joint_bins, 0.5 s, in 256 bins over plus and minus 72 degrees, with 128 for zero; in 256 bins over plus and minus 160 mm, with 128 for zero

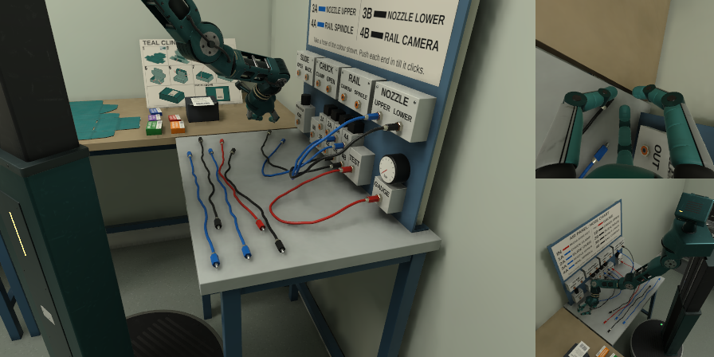R joints 15 32 45 43 -82 -2, 636 1 71, 70 30 -64, 64 -67 38, 27, tips 0 -22 152, 19 11 152, -19 11 153. Torso joints 832. Base. Camera -360 -697 444, 73 50 -46, 57 -82 2

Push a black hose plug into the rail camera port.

128 128 126 128 129 127 47 128 128 128 128 128 128 128 128 128 115 128 128 128
